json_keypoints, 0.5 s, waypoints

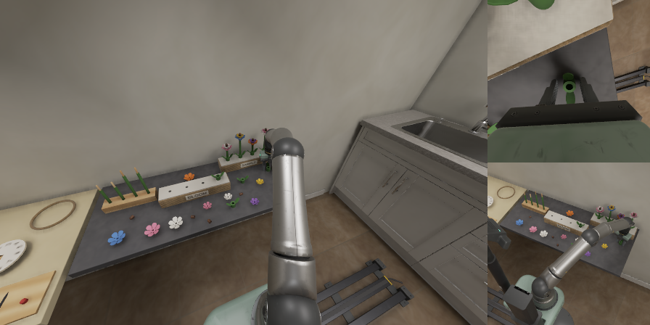R 654 -280 16, 0 0 -100, -29 -96 0, 43. Base. Camera 13 120 666, 73 -27 -63, -35 -94 0
{"arm": {"points": [653.7, -279.6, 136.3, 663.4, -249.3, 16.3, 645.3, -309.7, 16.2]}, "base": [0.0, 0.0, 0.000]}

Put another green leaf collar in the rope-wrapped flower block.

{"arm": {"points": [652.9, -276.1, 143.1, 659.0, -258.3, 23.1, 648.0, -293.7, 23.1]}}
